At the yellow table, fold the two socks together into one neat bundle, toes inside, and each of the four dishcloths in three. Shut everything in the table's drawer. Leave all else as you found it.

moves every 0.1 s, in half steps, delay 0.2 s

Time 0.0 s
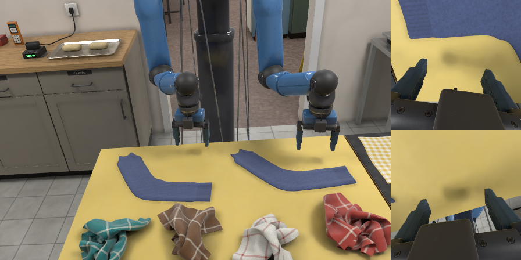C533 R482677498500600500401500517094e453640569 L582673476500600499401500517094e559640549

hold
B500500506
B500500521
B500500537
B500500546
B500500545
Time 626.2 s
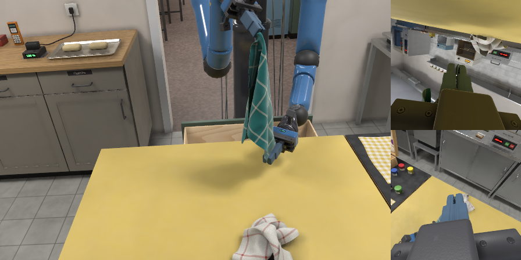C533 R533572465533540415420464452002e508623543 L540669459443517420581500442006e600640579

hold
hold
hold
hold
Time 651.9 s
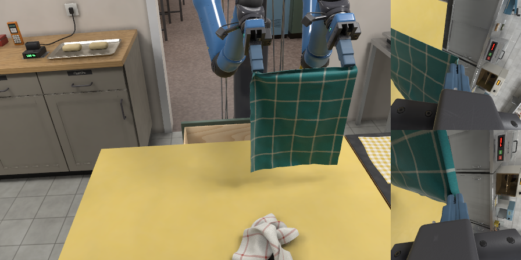C533 R531594456499557418500418443002e516625549 L589594455499557418500418443001e597626547

hold
hold
hold
hold
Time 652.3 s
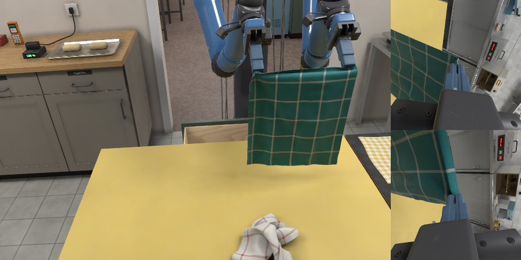C533 R531594457499557418500418443002e516625549 L589594455499557418500418443001e597626547

hold
hold
hold
hold
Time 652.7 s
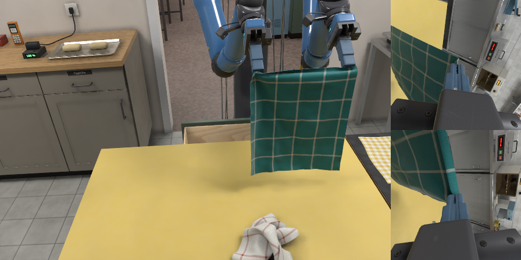C533 R531594456499557418500418443002e516625549 L589594455499557418500418443001e597626547

hold
hold
hold
hold
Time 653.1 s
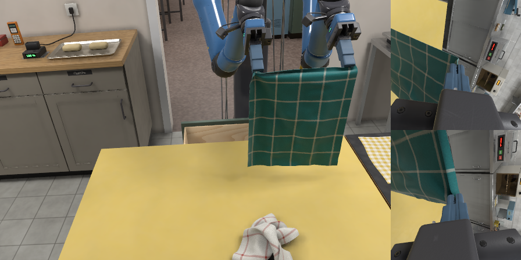C533 R531594456499557418500418443002e516625549 L589594455499557418500418443001e597626547

hold
hold
hold
hold
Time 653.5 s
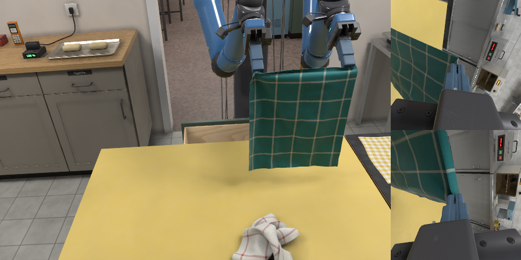C533 R531594456499557418500418443002e516625549 L589594455499557418500418443001e597626547

hold
hold
hold
hold
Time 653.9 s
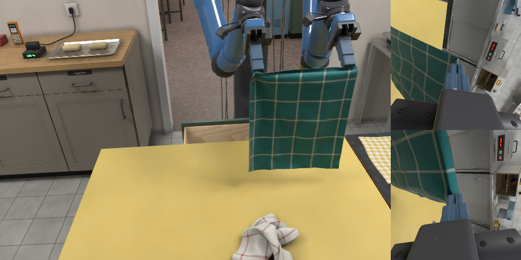C533 R531594456499557418500418443002e516625549 L589594455499557418500418443001e597626547

hold
hold
hold
hold
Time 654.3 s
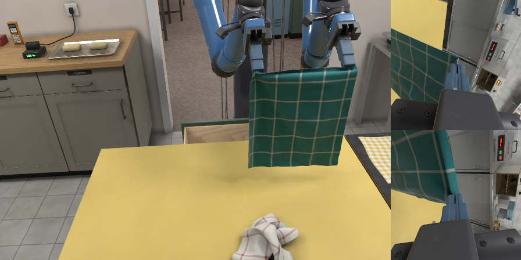C533 R531594456499557418500418443002e516625549 L589594455499557418500418443001e597626547

hold
R500504482 L500502482
R500508462502500500500 L500506464502500500500
R500514450504500500500 L500514450504500500500
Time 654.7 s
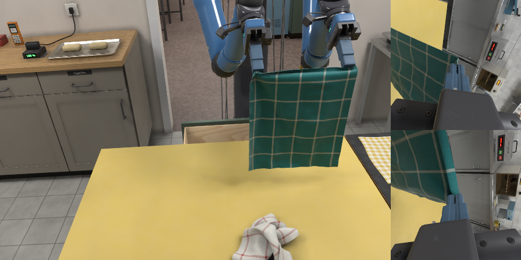C533 R531594456499557418500418443002e516625549 L589594455499557418500418443001e597626547

R502522446506500500500 L500524446506500500500
R502526458 L500528458504500500500
R500528474504500500500 L500530474504500500500
R500534494506500500500 L498534494504500500500
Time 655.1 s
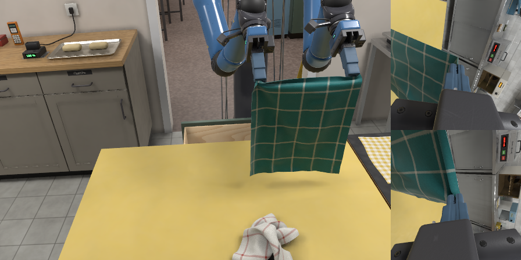C533 R532598445499560420500420440002e515622544 L589598444499560420500420440001e597623542

R500540508506500500500 L498538508504500500500
R500546518504500500500 L500546518506500500500
R500548524 L500550524
R500548530502500500500 L500548532
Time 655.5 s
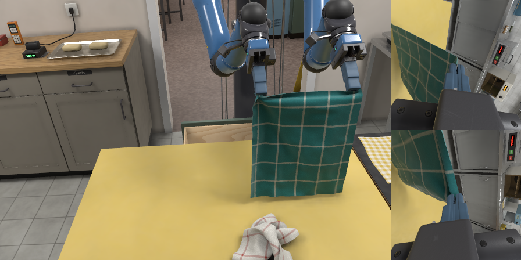C533 R532605444499563422500422437002e515623545 L588605442499563422500422437001e598624544

R500546538 L500544540
R498542548 L500542548
R498542556 L500542554
R500542560 L500542560
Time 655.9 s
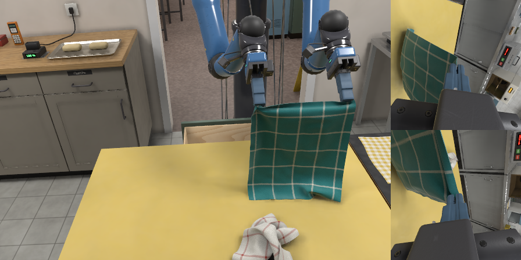C533 R532617451500564423500423436002e512631557 L588617450499564423500423436001e599632557

R500542562 L500540562
R500540564 L500540564
R500540564 L500540564
R500540562 L500540562
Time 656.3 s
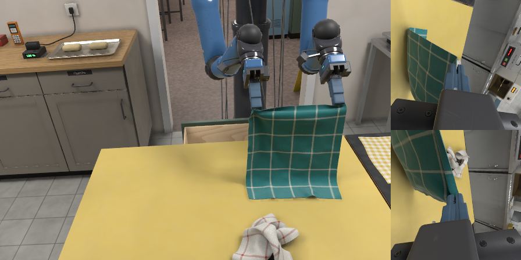C533 R532625463500564423500423436002e510636568 L588625462499564423500423436001e601637569

R498538560 L500538560
R500536560 L500536562
R500536562 L500536562
R500536562 L500536562
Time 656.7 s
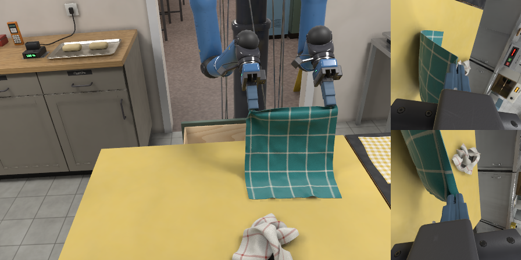C533 R532635479500564423500423436002e503641587 L589635477499564423500423436001e605642590

R498534562 L500534562
R498532558 L500532558
R500530554 L500530554
R500530552502500502500 L500530552502500500500
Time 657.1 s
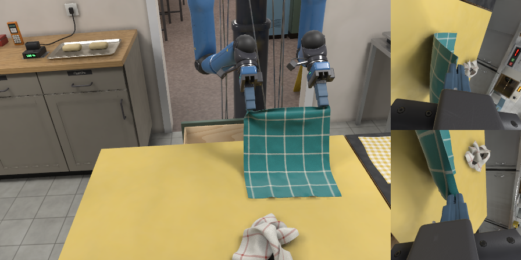C533 R532643492500564423500423436002e496642602 L589643491499564423500423436001e609641607

R500528550504500502500 L500528550504500500500
R500526548504500500500 L500526548504500500500
R500524546506500500500 L500524548504500500500
R500522546506500500500 L502522546506500500500
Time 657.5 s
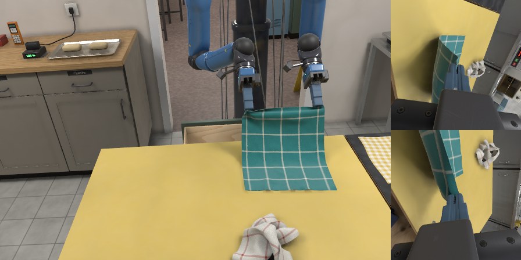C533 R532649504499565424500424435002e489640611 L589649503499565424500424435001e614639620

R498522542506500500500 L500520542508500500500
R498518532506500500500 L500516532
R500510520 L500512520504500500500
R500504510502500500500 L500506510
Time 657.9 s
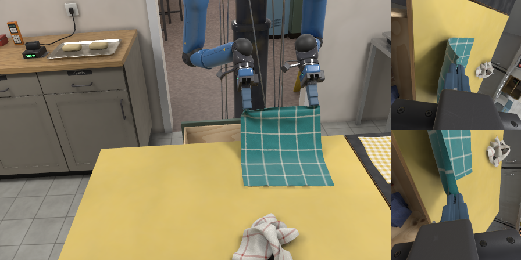C533 R532654514499568427500427432002e484639616 L589654513499568427500427432001e618636627

R500502502
hold
hold
hold
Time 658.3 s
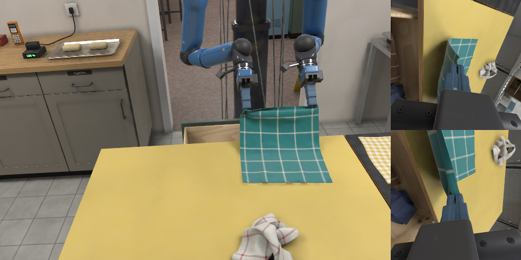C533 R532655516499569428500428431002e483639616 L589655514499569428500428431001e619635628

hold
R500504500508504500500 L500502496508502500500
R500508498516506500500 L500504494514504498500
R500512496522506500500 L500508490522506498500
R500516494528508500500 L500512486528506500500
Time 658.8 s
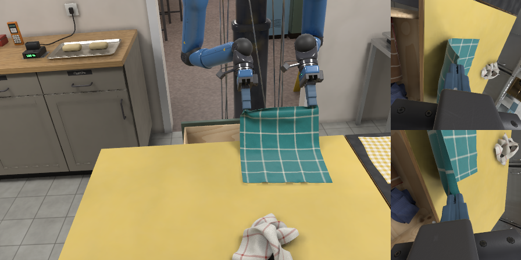C533 R532656516498572430498430428002e484639615 L589655514498572431499431428001e618636627

R498520492530508500500 L500512484528506500500
R498520492530504498500 L498512484530506498500
R498520492530502498500 L498512484530504498500
R498518490528502498500 L498514482530500498500
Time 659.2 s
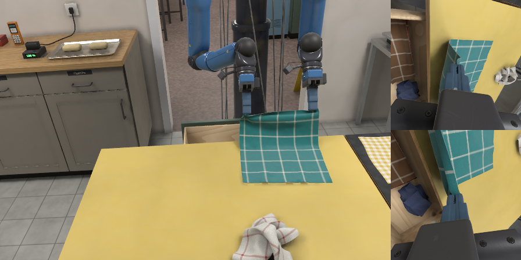C533 R532660514496586449494449414002e494641605 L589658511496586449494449414001e610641611

R500520488528500498500 L498516478530500498500
R500522486528500498500 L498516476528500498500
R498518488522500500500 L500512482522500498500
R498510492516500500500 L500508488514500498500
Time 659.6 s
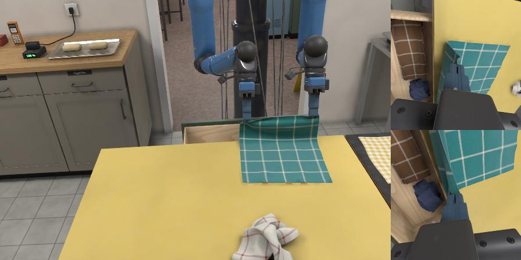C533 R532665511497595469493469405002e500642595 L588662506497595469493469405001e605642594

R500504496 L500504494508500500500
hold
hold
hold
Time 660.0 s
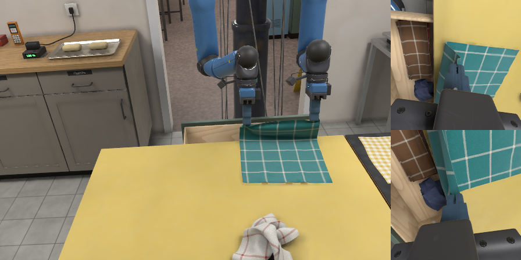C533 R531667510498597476493476403002e502641591 L588663504497597476492476403001e604641588

hold
R500504496504500500500 L500504494502500498500
R498508490506500500500 L498510488506500498500
R498512484508500498500 L498516482508500500500
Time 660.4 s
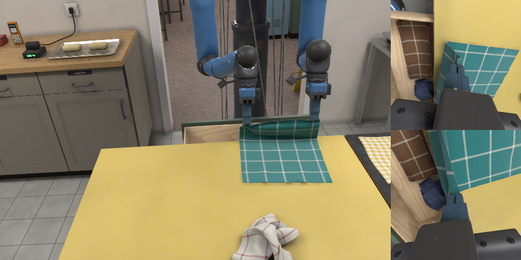C533 R531667510498597476493476403002e502641591 L588663504498597476492476403001e604641588

R498516480510500498500 L498520478510500500500
R498516478512500500500 L498520476512500500500
R500518480512500500500 L500520476512500498500
R498518480512500500500 L500520476510500498500
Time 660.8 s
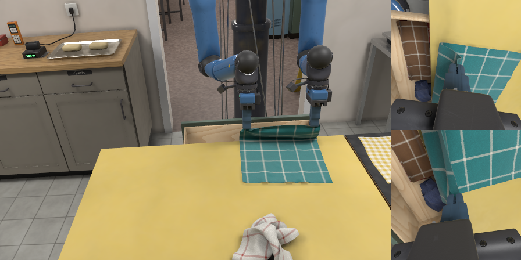C533 R531670506499598483492483402002e503641586 L587667500498599483492483402001e603641583

R498516480512500500500 L498520476510500500500
R498516482510500498500 L498520476512500500500
R498516480510500498500 L498520476512500498500
R498516478510500500500 L498520478510500498500
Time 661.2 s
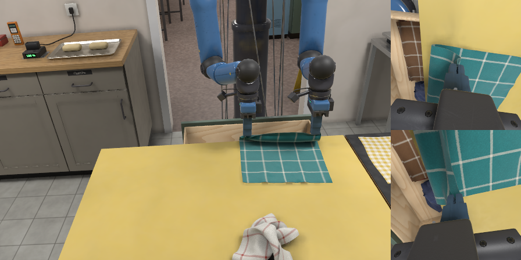C533 R531674502499600492492492401002e505639579 L587672494499600492492492401001e602639575

R498518478512500500500 L498520478510500500500
R500518480512500500500 L500520476510500500500
R500516480510500500500 L500520474510500500500
R498516480510500498500 L498520476510500500500
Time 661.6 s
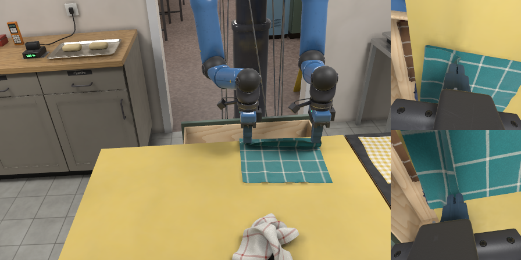C533 R530678496500600502492502400002e507637570 L587677488500600502492502400001e600636564

R498516480510500498500 L498520478510500498500
R498512484508500500500 L498516482508500498500
R498508490 L498508488506500500500
R500504496502500500500 L500502494
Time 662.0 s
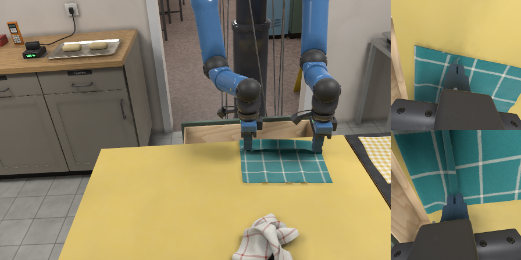C533 R530682492500600509492509401002e508635564 L586682484501600509492509401001e599633558

hold
hold
R500498500500500500510 L500500500498500500510
R500500496500500500515 L500502496498500500516
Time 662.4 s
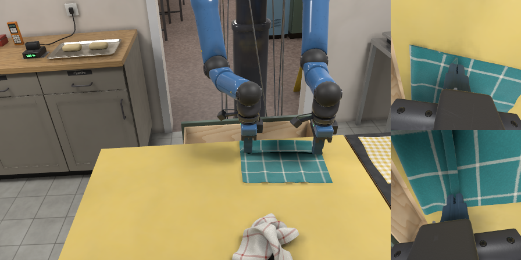C533 R530683492500599510492510401002e508634562 L586682483500599511492511401001e599631555

R498500494498500500500 L500502494
R498500492498500500516 L500500492500500500528
R500498490498500500500 L498500490498500500500
R500498486498500500503 L498500488498500500513
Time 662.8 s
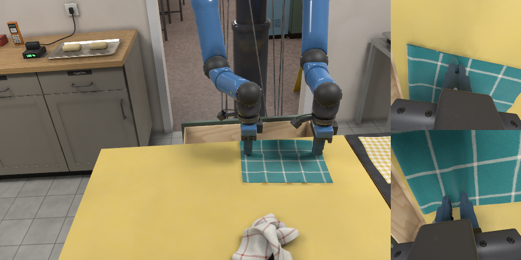C533 R530683491500600509492509401024e508634562 L586683482500600510492510401011e599631555

R500500484 L500498486498500500500
R498500484498500500500 L500498484
R498498482 L498500484498500500500
R498498478498500500503 L498498482498500500503
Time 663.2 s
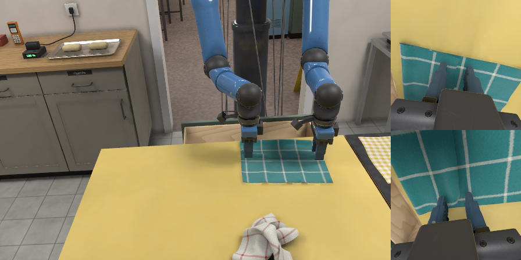C533 R530683487500600508492508401031e509633560 L586683479500600508492508401031e599630553

R498496474 L498494480498500500500
R498492474498500500500 L500492478498500500500
R498478472496500500500 L498480476496500500500
R496470474 L496468476
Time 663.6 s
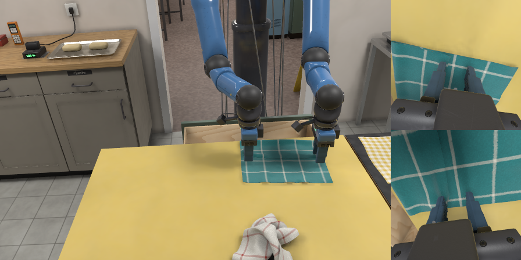C533 R529682481501600507492507401034e509630555 L586682474500600507492507401034e598627548

R496470478 L496468480
R496476484498500502500 L498476484
R498486492 L500488492
L500494498
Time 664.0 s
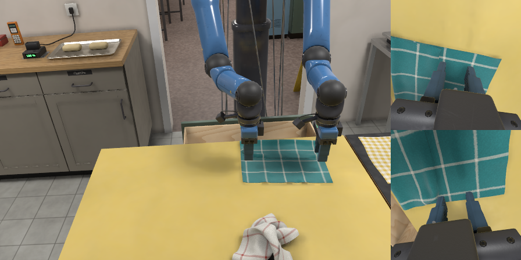C533 R528676477500600506492506400034e509628551 L585676469500600506492506400034e598625545

hold
hold
R498498484 L498500488498500500500
R496498466498500500500 L498498472
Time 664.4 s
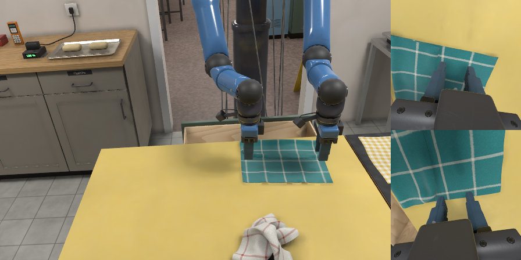C533 R528675476500600505492505400034e510627550 L585675469500600506492506400034e598624544

R494498452 L498496458498500500500
R494500444498500500500 L496500448496500500500
R496508442 L496510448
R496518448 L496518454
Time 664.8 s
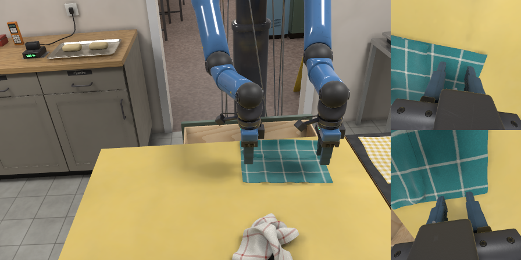C533 R527675467500600504492504400034e510622542 L584675460500600504492504400034e597618537

R496522460 L498520466
R498518474 L498518478
R500510488 L500510490
L500502498
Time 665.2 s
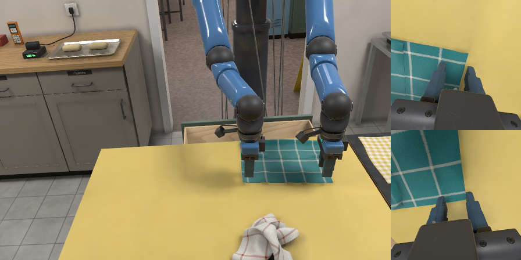C533 R526680457500600504492504400034e511614533 L584679452500600504492504400034e595610529

hold
hold
R500506502 L500506500
R500514500 L500514498
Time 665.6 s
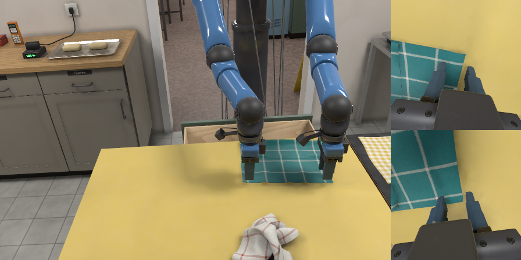C533 R526680457500600503492503400034e511613533 L584680452500600503492503400034e595609528

R502518500 L500516498
R502516500 L500518500
R500516502 L500516502
R500512502 L500512500
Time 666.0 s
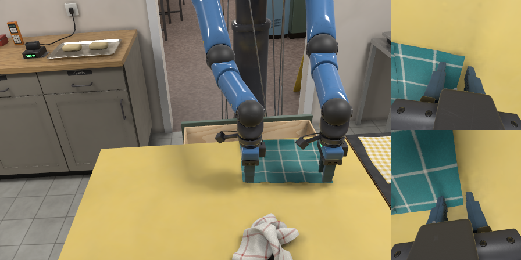C533 R526684457500600504492504400034e511613533 L584684452500600503492503400034e595608527

R500510502 L500510500
R500508500 L500508500
R500504500 L500504500
R500502500 L500502500
